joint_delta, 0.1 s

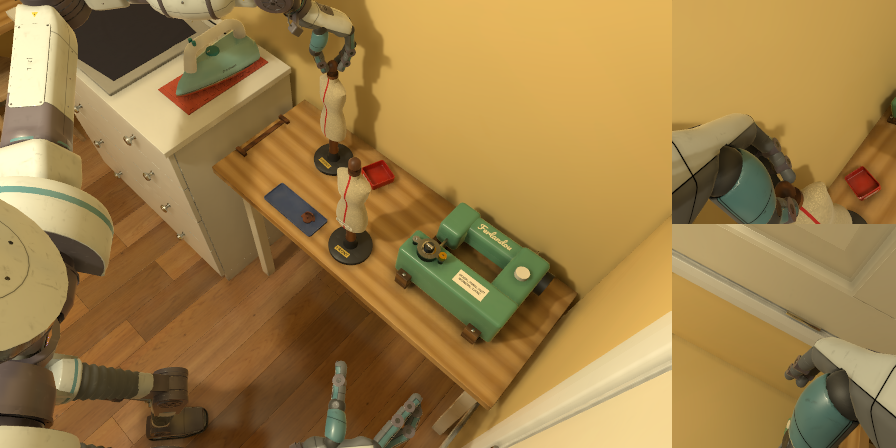R joints 27 17 -9 136 19 -31 95, 641 -82 1023, 50 86 12, 86 -50 1, 119, tips 21 -14 152, 30 130 154, 6 130 155. L joints 45 107 -11 103 -93 58 -146, 635 654 1124, -1 1 -100, -95 -33 0, 18, tips 22 -39 153, 34 -76 154, 9 -77 154. Torso joints 394. Base. Camera 544 -291 1930, 6 52 -85, 99 -10 0

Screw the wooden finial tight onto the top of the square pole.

R501499500500499499500500t500500500 L548458479464585499296485t500493498i499505499m500503498 B500500500
